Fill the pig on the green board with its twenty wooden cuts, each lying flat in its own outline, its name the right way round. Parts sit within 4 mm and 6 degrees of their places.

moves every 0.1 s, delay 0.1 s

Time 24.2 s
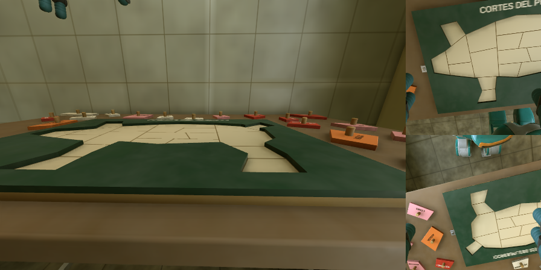C516 R523445277500600500402499519126t500425646i512574647m488574647e590418275 L450458323501600499598499481126t500575645i512426647m488426647e390423284 E512516

hold
R500497499e494507509 L500496500e499502503
R500488498501500500500e491505513 L500488499501500500500e499503508
R499480499e494490504 L500480499e500499509
R499476499e497479496 L499475498e502495509
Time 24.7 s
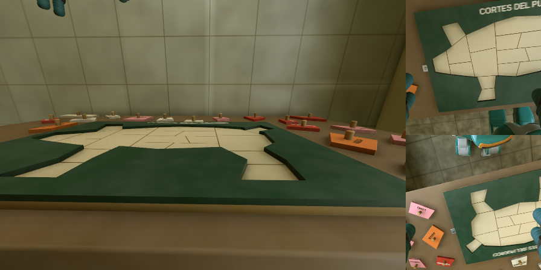C516 R523444276499600502402499519126t500425646i512574647m488574647e588423278 L449458323501600500598500481126t500575645i512426647m488426647e390427285 E512516

R500475498e498478494 L499474498500500500500e503493509
R500478500e499479494 L500479500e503492507
R500487502e502483494 L501488502499500500500e502493505
R501498504499500500500e503493498 L501499503e502500505
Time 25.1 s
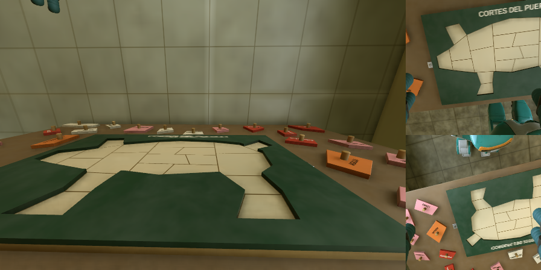C516 R522445274500600502402499519126t500425646i512574647m488574647e587424274 L449458321501600501598499481126t500575645i512426647m488426647e391435288 E512516

L500503502499500500500
L500503501
hold
hold
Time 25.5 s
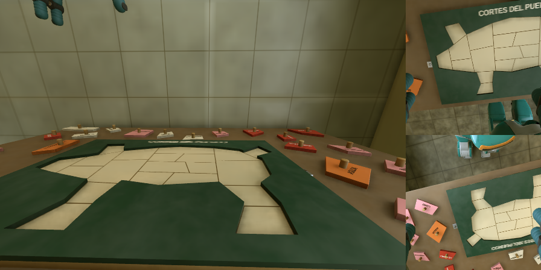C516 R523448275500600500402499519126t500425646i512574647m488574647e588426273 L449462321501600499598499481126t500575645i512426647m488426647e391438288 E512516

hold
B501504507
B503512519
B505520531
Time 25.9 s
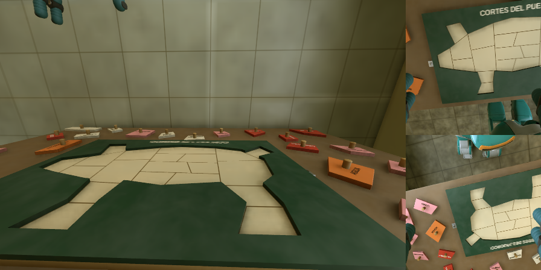C516 R523448275499600501402499519126t500425646i512574647m488574647e588426272 L449461321500600499598500481126t500575645i512426647m488426647e392438289 E512516

B506526539
B506528542
B505526539
B504521532
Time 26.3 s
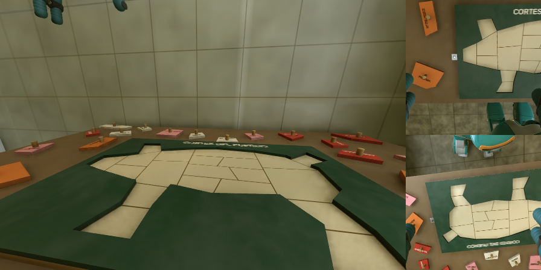C516 R523448275500600501402500519126t500425646i512574647m488574647e590426271 L449462321501600499598499481126t500575645i512426647m488426647e394438289 E512516

B503513520
hold
hold
R503500499
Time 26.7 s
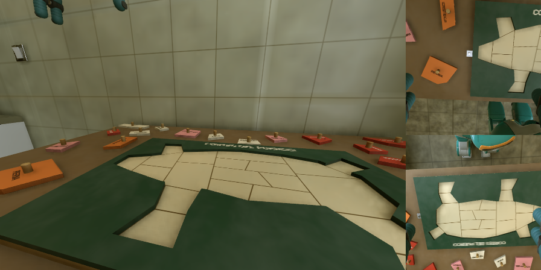C516 R523448275500600501402500519126t500425646i512574647m488574647e588426273 L449462321501600499598499481126t500575645i512426647m488426647e392438288 E512516

hold
hold
hold
hold
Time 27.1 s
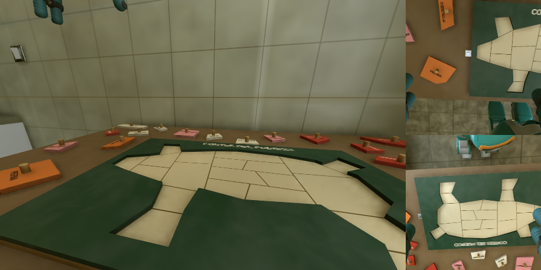C516 R522448275500600501402499519126t500425646i512574647m488574647e588426273 L449461321501600499598499481126t500575645i512426647m488426647e392438288 E512516

hold
hold
hold
E496504
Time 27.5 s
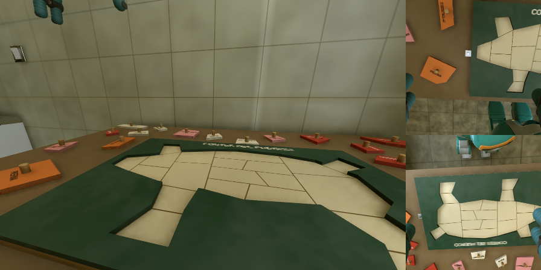C516 R523448275500600501402499519126t500425646i512574647m488574647e588426273 L449461321501600499598499481126t500575645i512426647m488426647e391438288 E512516

E481520
E462539
E452549
E461540
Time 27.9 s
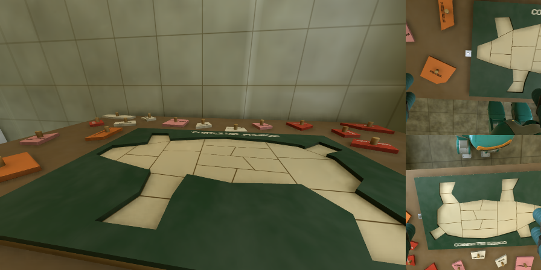C521 R518446277500600501400499510126t500425646i512574647m488574647e583423282 L440459316501600499600499490126t500575645i512426647m488426647e386436278 E506522

hold
hold
hold
hold
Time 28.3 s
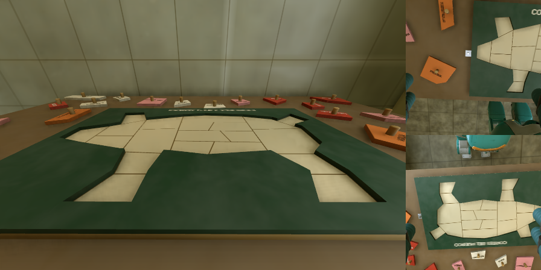C528 R513444279499600501400499499126t500425646i512574647m488574647e577421290 L432457310501600500600499501126t500575645i512426647m488426647e382433266 E500528

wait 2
R506499504501507500500 L495495505503500500500e499496496
R513497510503515500500e516495492 L490489512507500500500e497490490
R520495515504523501500e528487483 L484483519512500500500e496488486
R527494519506530502500e535482474 L479479525516500501500e495491487
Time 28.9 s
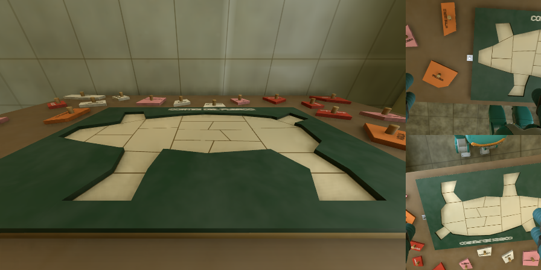C528 R515443281500600503401499510126t500425646i512574647m488574647e580420289 L429455312501600504600499501126t500575645i512426647m488426647e381431264 E500528

R533494524507536503500e538484471 L474476530519500501500e494496487
R536493527507541504500e537486468 L471475533521500500500
R538493528508543505500e534492470 L472477533521500500500
R538494528508542506500e529500477 L475481529519500501500
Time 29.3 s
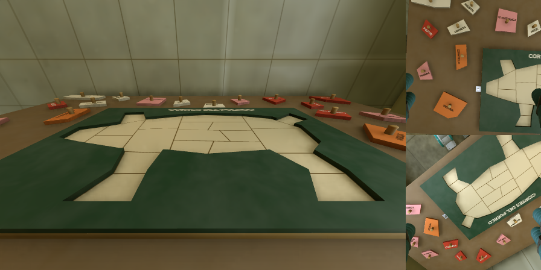C528 R529440292499599512420492560126t500425646i512574647m488574647e596413277 L418445326501595531600499501126t500575645i512426647m488426647e378429258 E500528

R538495528508542508500e527505481 L480486523515500501500
R538494528509542509500e524505482 L486490517511500501500
R538496528508542510500e522507483 L491495511507499500500
R538497528508541512500e520508484 L495498505504499500500
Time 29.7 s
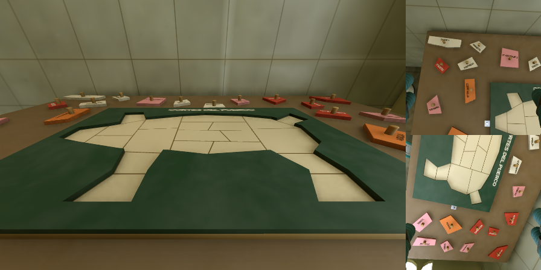C528 R546438304499597525474476594126t500425646i512574647m488574647e608415268 L409438337500585552600500500126t500575645i512426647m488426647e376430255 E500528

R538497528508541513500e519509485 L498499502502500500500
R538498528508541514500e517509486
R538499528508540515500e516510486
R537500528508539516500
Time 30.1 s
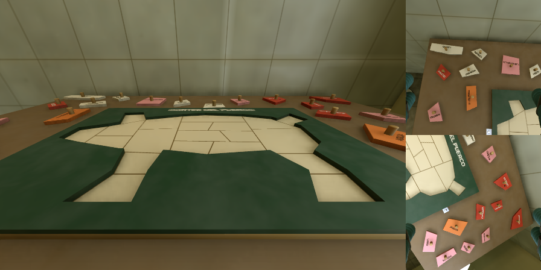C528 R563437317499593536540468586126t500425646i512574647m488574647e617419261 L408437338500583555600500501126t500575645i512426647m488426647e375430254 E500528

R537500528509539518500
R537500528509539519500
R535501525508535518500
R531502522507530517500
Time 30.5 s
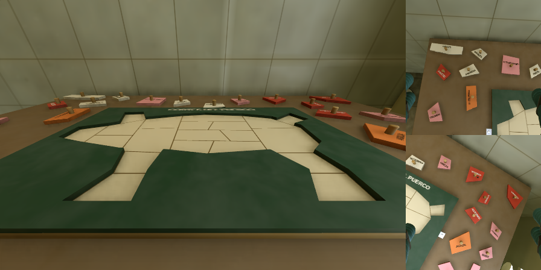C528 R579436330499588547588478543126t500425646i512574647m488574647e623423256 L408437338500583555600500501126t500575645i512426647m488426647e376430254 E500528

R524501518505524514500
R517501513504518510500
R510501508503510506500
R506500504502505503500
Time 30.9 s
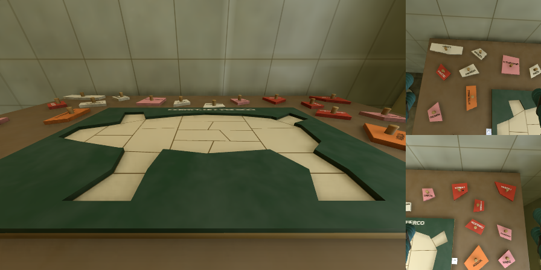C528 R590437338500584554600497505126t500425646i512574647m488574647e626426254 L408437338500583555600500501126t500575645i512426647m488426647e375430254 E500528

hold
hold
R499500500500500500500
hold
R500501500t500504500i500496500m500496500 L500501500t500496500i500504500m500504500
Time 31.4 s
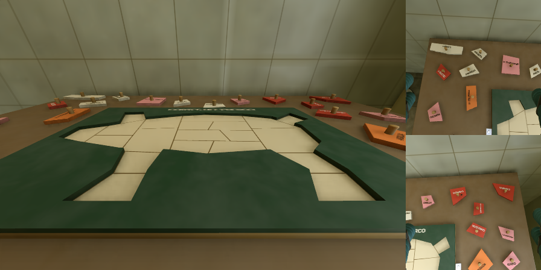C528 R592437340500583556600500500126t500425646i512574647m488574647e626427254 L408437338500583555600500501126t500575645i512426647m488426647e376430254 E500528

R504507498498500500500t500512500i500488500m500488500 L496507499498502502500t500488500i500512500m500512500
R508516495496500500500 L491516497496505503500t500488500i500512500m500512500
R512526491494500500500t500510499i500489499m500489499 L486526495494509505500t500490500i500511500m500511500
R516534488491500500500t500507499i500489499m500490499 L482534494492512507500t500493500i500511500m500511500
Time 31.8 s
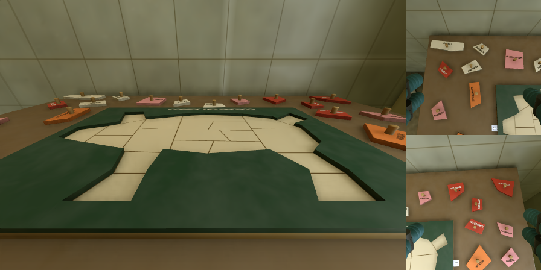C528 R594442338500585552600500500109t500436646i512562647m488562647e627428253 L405442337500586552600503495109t500564646i512438647m488438647e375431253 E500528

R521542485489500500500t500506500i500489500m500489500 L478542493490515508500t500494500i500511500m500511500
R523548484489500501500t500506500i500488500m500488500 L475548492489516508500t500494500i500511500m500511500
R524551484488500501500t500506500i500487500m500487500 L474551491488517507500t500494500i500511500m500511500
R524551483488500500500t500508500i500488500m500488500 L474551491488518506500t500493500i500511500m500511500
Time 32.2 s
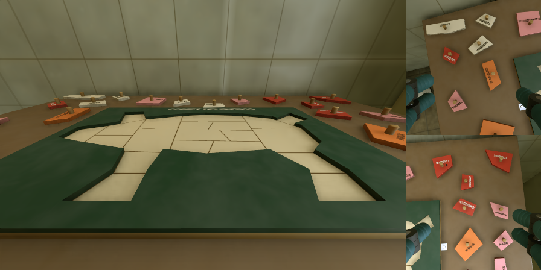C528 R603461331500592538600500500089t500444646i512549647m488549647e632433247 L396462334500592538595512471089t500556646i512450647m488450647e371436248 E500528

R524551483488500500500t500508500i500488500m500488500 L474551491488518506500t500492500i500511500m500511500
R523552483488500500500t500509500i500488500m500488500 L474552491488518506500t500491500i500512500m500512500
R523553483488500500500t500509500i500488500m500488500 L474553491488519504500t500491500i500512500m500512500
R524553483488500500500t500509500i500488500m500488500 L474554492488519503500t500491500i500512500m500512500e499507503
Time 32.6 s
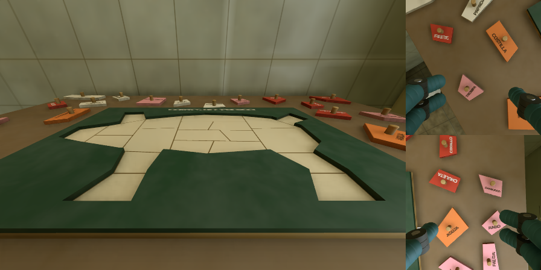C528 R614485323500598520600500500065t500453645i512535647m488535647e635437241 L384485329500598520582512444067t500547646i512463647m488463647e369440246 E500528

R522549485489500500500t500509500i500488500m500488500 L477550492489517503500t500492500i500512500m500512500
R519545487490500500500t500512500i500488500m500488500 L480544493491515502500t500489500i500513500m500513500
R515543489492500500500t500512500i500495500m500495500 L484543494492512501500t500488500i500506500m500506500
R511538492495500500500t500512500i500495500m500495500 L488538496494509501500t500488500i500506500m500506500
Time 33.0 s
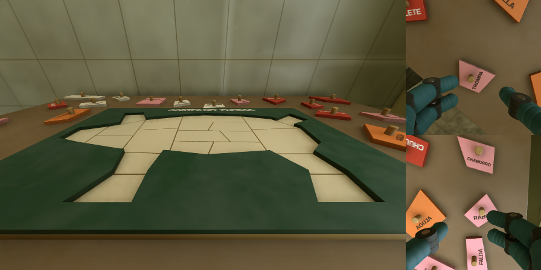C528 R623506316499600504600501500039t500465646i512521647m488522647e636441241 L374507325500600505565503424042t500536646i512477647m488477647e368444248 E500528

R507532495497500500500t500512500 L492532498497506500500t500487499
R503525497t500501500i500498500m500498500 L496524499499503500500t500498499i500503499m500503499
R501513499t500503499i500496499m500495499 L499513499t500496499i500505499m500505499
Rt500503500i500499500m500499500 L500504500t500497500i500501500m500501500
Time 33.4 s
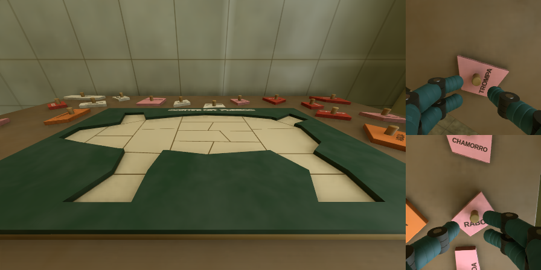C528 R625519314499600500600501500027t500475646i512519647m488519647e636443243 L371519324500600500559500419027t500525645i512481647m488481647e368449250 E500528

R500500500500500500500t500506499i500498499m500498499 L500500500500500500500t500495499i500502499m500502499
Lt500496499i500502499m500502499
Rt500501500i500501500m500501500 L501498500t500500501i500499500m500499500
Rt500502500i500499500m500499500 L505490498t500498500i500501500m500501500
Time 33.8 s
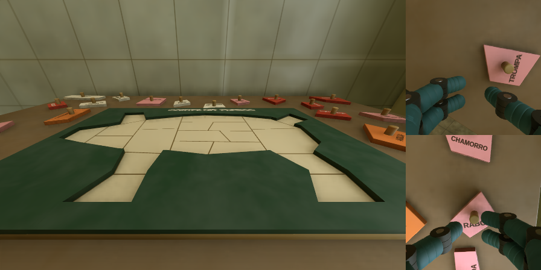C528 R625519314499600500600501500019t500480645i512516646m488516646e636443243 L371520324500600500559500419020t500521645i512484646m488484646e368449251 E500528

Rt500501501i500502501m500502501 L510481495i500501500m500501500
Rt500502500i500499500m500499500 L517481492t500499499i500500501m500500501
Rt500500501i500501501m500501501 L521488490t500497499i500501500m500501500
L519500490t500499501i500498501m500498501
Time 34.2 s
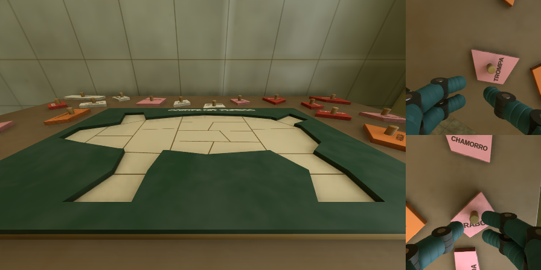C528 R625519314499600500600501500019t500481645i512517646m488517646e636443243 L377513322500600500559500419019t500520645i512484646m488484646e368447248 E500528

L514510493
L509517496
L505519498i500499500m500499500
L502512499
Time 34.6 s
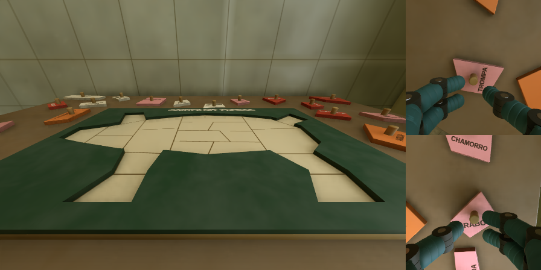C528 R625519314499600500600501500020t500480646i512518647m488518647e636443243 L383519319500600500559500419019t500519646i512482647m488482647e367447247 E500528

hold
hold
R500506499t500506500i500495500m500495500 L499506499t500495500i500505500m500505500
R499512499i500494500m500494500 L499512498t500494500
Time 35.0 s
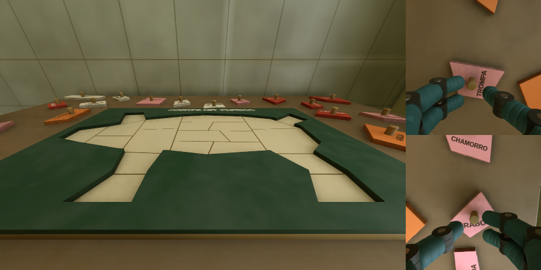C528 R625520314499600500600501500020t500480646i512518647m488518647e636443243 L383520319500600500559500419019t500519646i512482647m488482647e367447247 E500528

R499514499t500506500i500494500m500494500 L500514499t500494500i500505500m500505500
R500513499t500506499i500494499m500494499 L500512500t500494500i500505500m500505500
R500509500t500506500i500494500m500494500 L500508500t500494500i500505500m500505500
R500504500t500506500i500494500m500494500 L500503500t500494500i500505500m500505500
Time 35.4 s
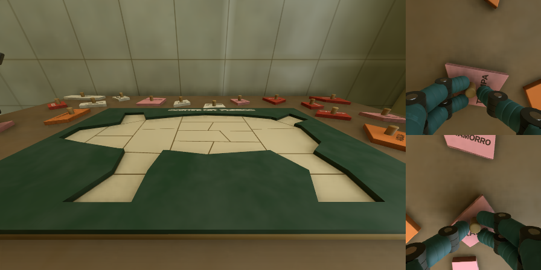C528 R625525314499600500600501500006t500488646i512511647m488511647e636444244 L383525318500600500559500419006t500511646i512488647m488488647e367449247 E500528

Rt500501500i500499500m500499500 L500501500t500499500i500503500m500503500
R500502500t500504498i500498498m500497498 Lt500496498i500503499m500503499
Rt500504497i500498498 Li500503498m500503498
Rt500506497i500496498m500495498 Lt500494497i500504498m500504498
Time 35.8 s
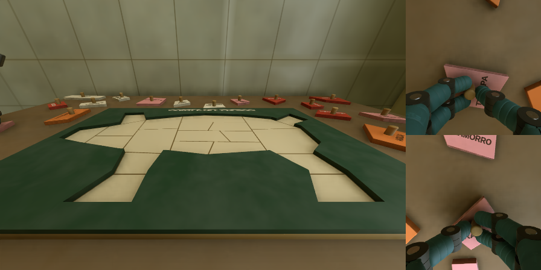C528 R625526314499600500600501500002t500490646i512509647m488509647e636445244 L383526318500600500559500419002t500510646i512490647m488490647e367449248 E500528

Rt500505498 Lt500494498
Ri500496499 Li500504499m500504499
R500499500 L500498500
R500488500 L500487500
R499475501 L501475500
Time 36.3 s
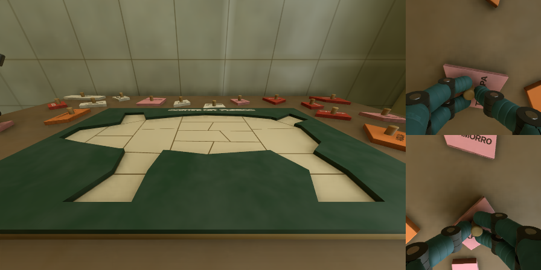C528 R625525314499600500600501500001t500490645i512508646m488509647e636444244 L383525318500600500559500419001t500509646i512490647m488490647e367449247 E500528

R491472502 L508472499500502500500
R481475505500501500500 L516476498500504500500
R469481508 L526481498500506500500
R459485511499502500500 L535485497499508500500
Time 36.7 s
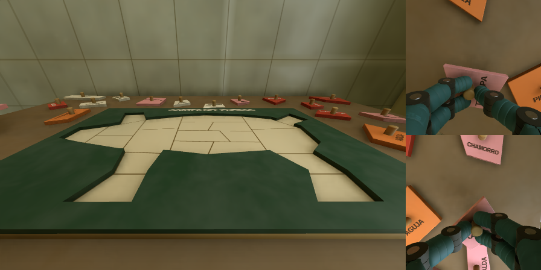C528 R619514316499600500600501499001t500490645i512508647m488509647e636443244 L388514318500600500556500417001t500509646i512490647m488490647e367446246 E500528

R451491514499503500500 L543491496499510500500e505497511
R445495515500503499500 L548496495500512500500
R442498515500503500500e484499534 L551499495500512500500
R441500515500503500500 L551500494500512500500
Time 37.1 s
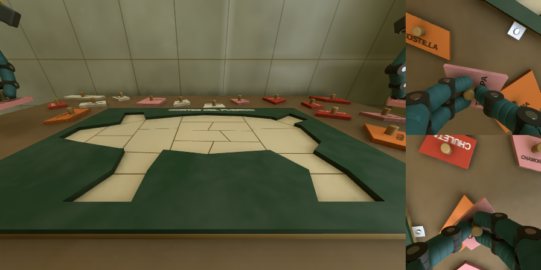C528 R597510321500600500600500496001t500490645i512508647m488509647e632443254 L407510315500600500542500409001t500509646i512491647m488490647e369445251 E500528

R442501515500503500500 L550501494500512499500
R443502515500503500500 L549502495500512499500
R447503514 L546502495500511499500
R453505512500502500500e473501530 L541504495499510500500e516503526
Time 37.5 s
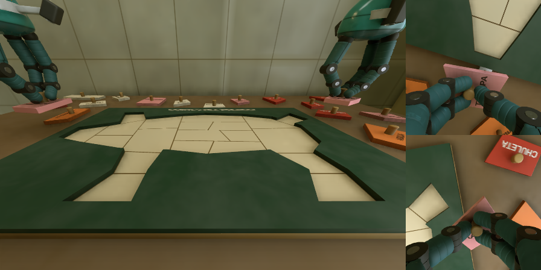C528 R571511328500600499600500491001t500490645i512508647m488509647e622444271 L429511313500600500524500403001t500509646i512491647m488490647e374447261 E500528

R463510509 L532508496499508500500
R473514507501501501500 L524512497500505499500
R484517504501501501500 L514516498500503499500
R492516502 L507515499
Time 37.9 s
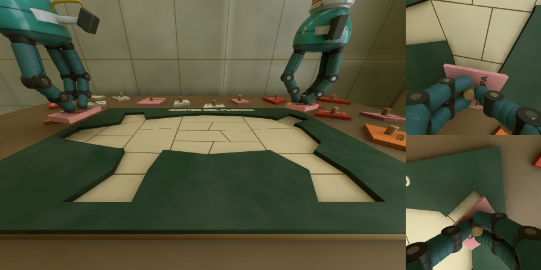C528 R556516332500600500599500489001t500490645i512508647m488509647e611446282 L442515311500600499514499401001t500509646i512491647m488490647e380450270 E500528

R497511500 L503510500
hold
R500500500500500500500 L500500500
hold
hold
